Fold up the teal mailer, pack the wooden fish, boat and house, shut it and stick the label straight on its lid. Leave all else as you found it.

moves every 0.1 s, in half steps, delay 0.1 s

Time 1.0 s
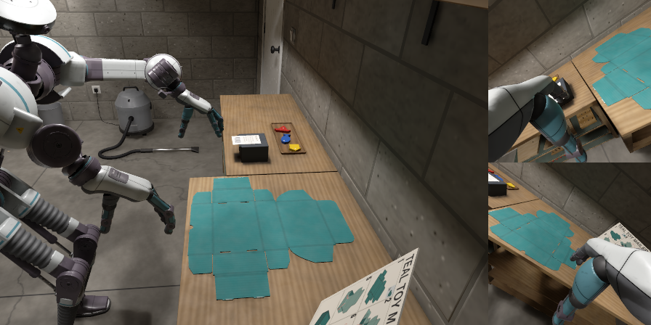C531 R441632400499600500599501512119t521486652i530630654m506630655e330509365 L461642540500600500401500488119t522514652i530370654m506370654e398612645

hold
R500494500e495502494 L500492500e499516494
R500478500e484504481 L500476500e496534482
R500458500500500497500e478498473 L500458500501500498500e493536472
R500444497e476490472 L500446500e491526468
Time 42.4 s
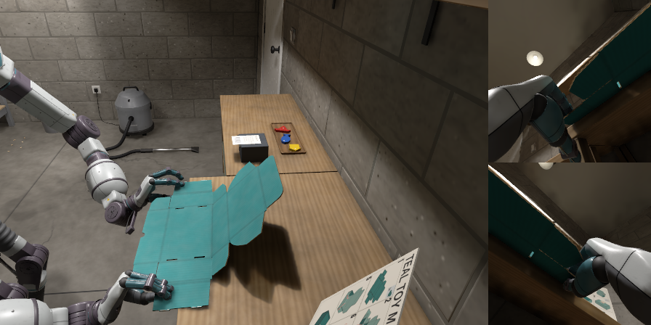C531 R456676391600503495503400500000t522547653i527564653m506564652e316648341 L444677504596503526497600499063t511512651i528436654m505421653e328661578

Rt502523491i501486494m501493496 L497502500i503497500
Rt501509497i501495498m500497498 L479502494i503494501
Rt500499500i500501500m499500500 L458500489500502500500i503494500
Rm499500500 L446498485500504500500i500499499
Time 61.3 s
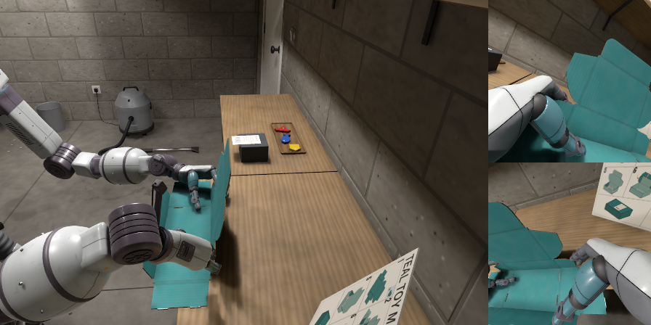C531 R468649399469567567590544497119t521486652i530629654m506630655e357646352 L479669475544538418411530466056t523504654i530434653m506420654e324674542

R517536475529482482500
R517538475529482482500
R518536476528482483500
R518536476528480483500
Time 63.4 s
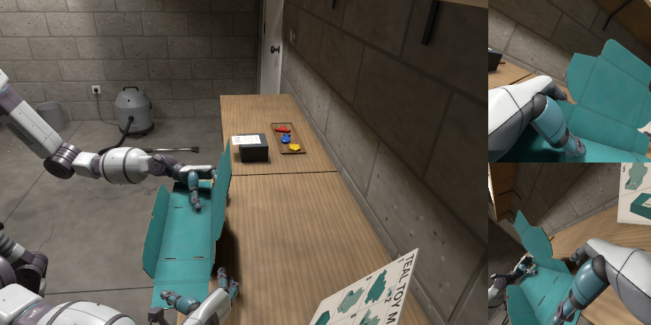C531 R476665388457538582589502545119t521486652i530629654m506630655e370641362 L479669475544537418411530466057t523504654i530434653m506420654e324674542

R488504556
R479506561502502501500
R478502546503502500500
R470506523
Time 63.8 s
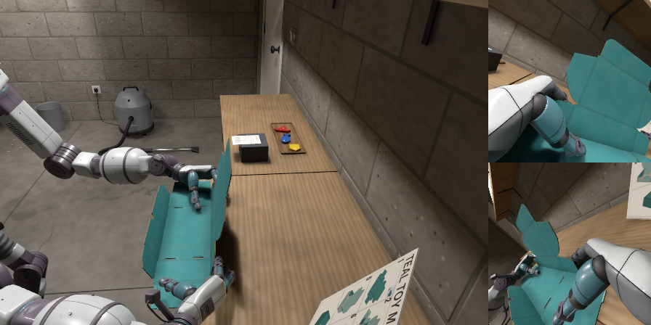C531 R471665398459538583590501544119t521486652i530629654m506630655e362651366 L479669475544537418411530466057t523504654i530434653m506420654e324674542

R464506511502498497500
R459506504
R458508506502496497500 Lt470502495
R460508507502492497500 Lt471499495
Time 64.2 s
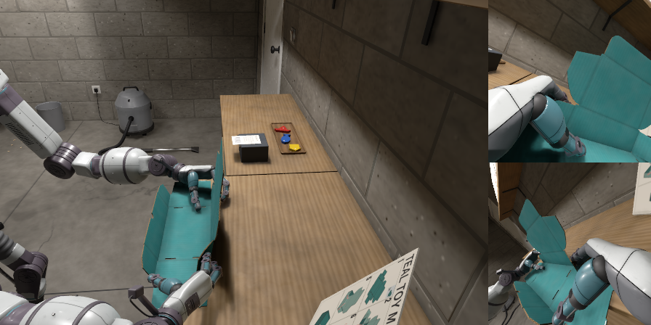C531 R463666400459538583589499545119t521486652i530630653m506630655e353657365 L479669475544537418411530466056t523503654i530435653m506420654e324674542

R463508512504490495500 Lt471500495
R472506517504500498500 Lt468512490
R480506517503516500500 Lt463521483
R484506518500528500500 Lt464524483
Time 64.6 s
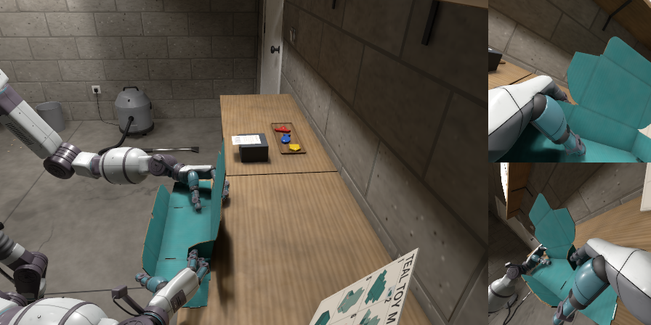C531 R456666403462538584590496543119t521486652i530630654m506630655e345663367 L479668475544537418411530466057t523505654i530435653m506420654e324674542

R487504518500532500500 Lt465520485
R493502512502522501500 Lt464517485
Lt465514487
Lt466512488
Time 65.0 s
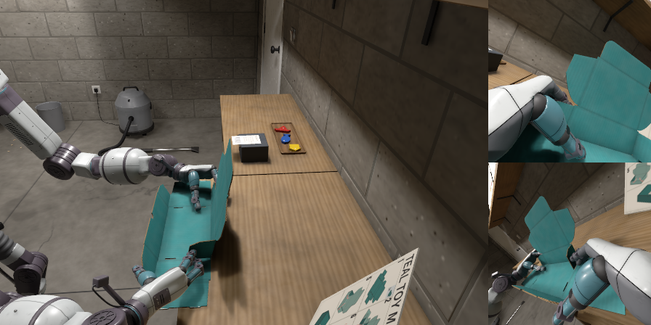C531 R454666405475538589596496528119t521486652i530629654m506630655e334669369 L479668475545537419411530465060t521507653i530435653m506420654e324675540

Ri501501500 Lt467508490i499500501
Rt500506502i500498501m500499500 Lt467506491i499501500
R506502502t500510502i500494501m500495500 Lt468503492i499502500
R510502503t500507502i500490501m500492500 Li500503499
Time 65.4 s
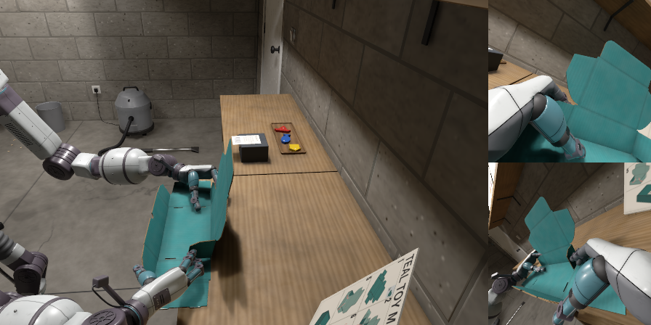C531 R454666405475538589596496529115t521491653i530626655m506628655e334669369 L479668475544537419411530465058t522505653i529434653m506420654e323675541

R513502502499500502500t500499500i500491500m500490500 Lt467506491
R513502502i500494499m500490500
R512502504i500494499m500489500
R512502504499498502500i500492500m500489500
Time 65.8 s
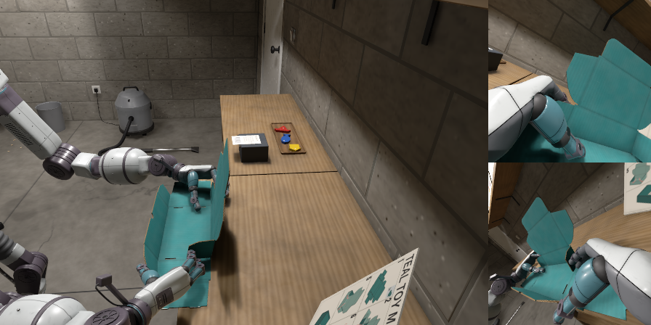C531 R456666405475538589596496529106t521490653i529616655m506617655e336668369 L479668475544537418411530465057t522505653i529435653m506420654e323675541

R513502502i500490500m500489500
R513502502i500495500m500495500
R510504503499500502500i501496500m500496500
R510502503499502502500t500502501i501500500m500499500
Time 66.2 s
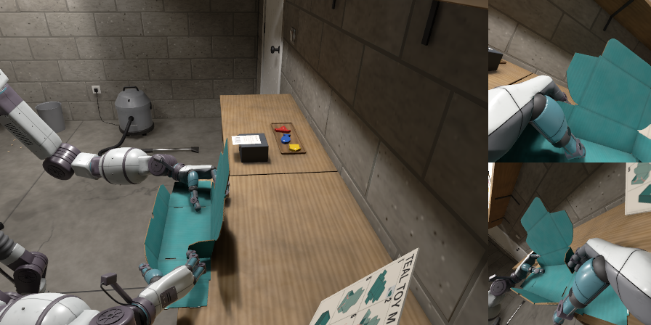C531 R458665406474538589596497529096t521489653i529607655m506605655e338667369 L479668475544537418411530465057t522505653i529436653m506420654e323675541

R510502503499506502500t500508502i500497500m500498499
R511502506500508503500
R508502509499508504500m500498500
R508504509499510504500t500504501i500498500
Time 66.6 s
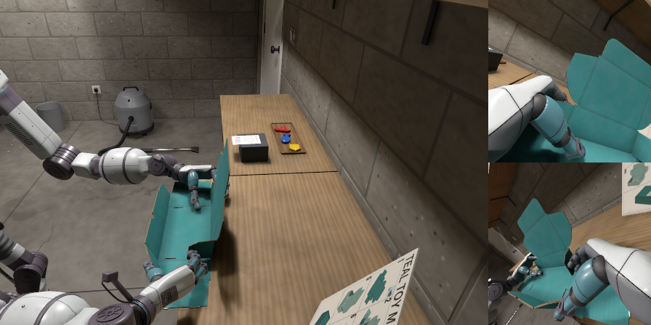C531 R459665406477538590597499525087t521496654i529604655m506603654e337668370 L479668475544537418411530465057t522505653i529436653m506420654e323675541

R507504510500514503500m500498500
R507504510500518503500
R506502512500520503500t501503500i500499500
R506502515500520503500t501503500i500499500m500499500
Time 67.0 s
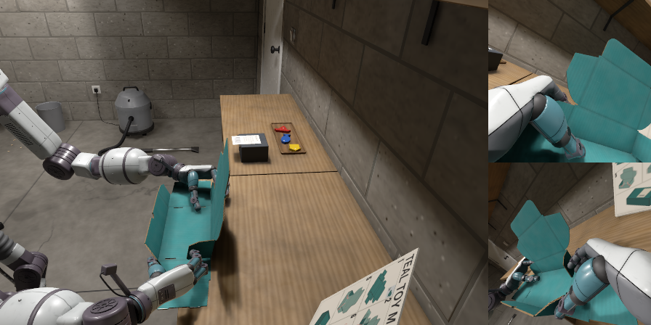C531 R460665408485538591599501515084t520497655i529603655m506601654e334670371 L479668475544537418411530465057t522505653i529436653m506420654e323675541

R510506523500510503500t501502500
R517508530500498500500t501502500i500499500m500499500
R519510534500492500500i500499500m500498500
R515510536499492502500t501504500i500498500m500501500
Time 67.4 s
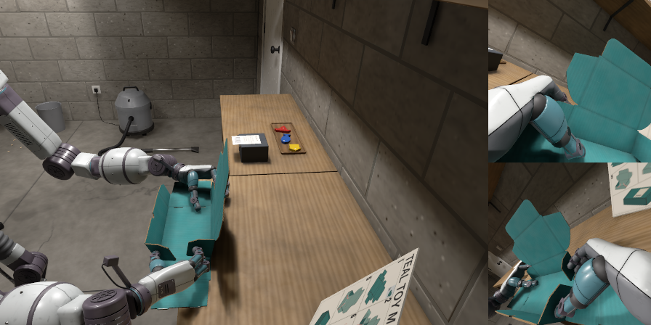C531 R462665413488537592599501512081t521498654i529601655m506600654e333671375 L479668475544537418411530465057t522505653i529436653m506420654e323675541

R509508537t501505500i500498500m500501500
R504506541500500500500t501507501i500497500m500501500
R500506543t501507501
R500504540t501506500i500498500m500499500
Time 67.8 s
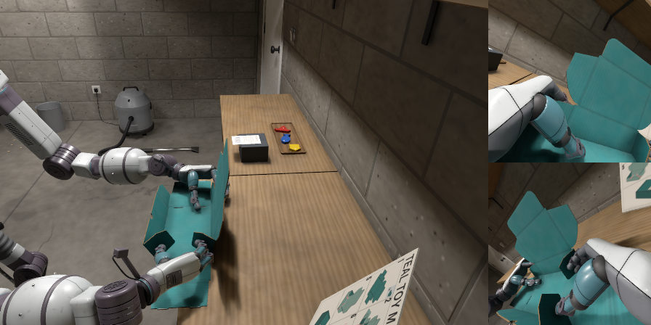C531 R462666420486537592599502514074t521504655i529597655m506601654e334672378 L479668475544537418411530465057t522505653i529436653m506420654e323675541

R501504526t500505500i500498500
Rt500505500m500499500
Rt500506500i500498500
Rt500506500i500498500
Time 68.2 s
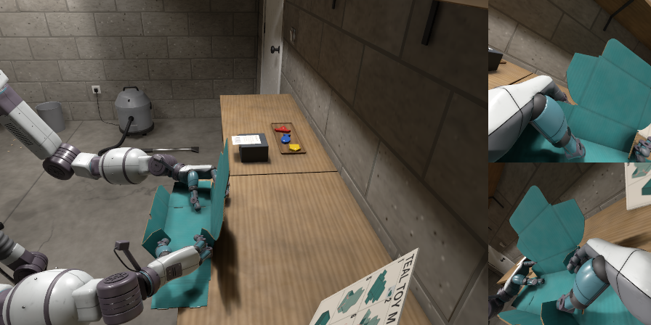C531 R462666424487538592599501514066t522511655i529596655m506599654e333673379 L479668475544537418411530465057t522505653i529436653m506420654e323675540

Rt500506499i500498499
R502504504t500502499i500501500m500502500
R500504507t500495499i500509500m500507500
R498504509t500489499i501516500m500512500
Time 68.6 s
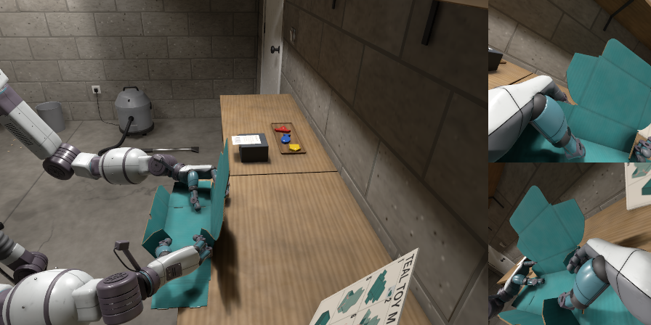C531 R462666424487538592599501514060t522517654i529595654m506599654e333673379 L479668475544537418411530465057t522505653i529436653m506420654e323675541

R498502509500502500500t499488499i501514500m500511500
R498502506t499490499m500510500
R499502504t500492499i500503500m500508500
R502504501t500494500
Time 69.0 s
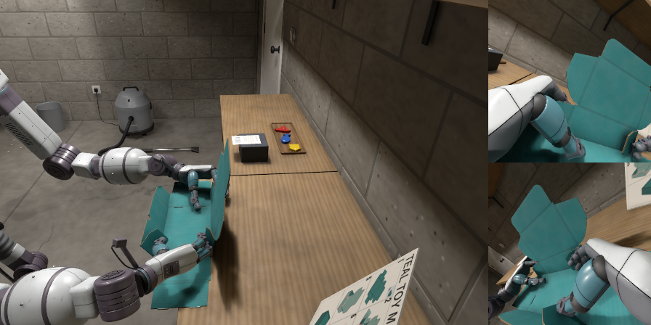C531 R460665425488538592599501513086t521505653i530611654m505611654e331674380 L479668475544537418411530465057t522505653i529436653m506420654e323675541

R504504498
R505506484
R507504468t500499500
R510504440t500499500m500503501
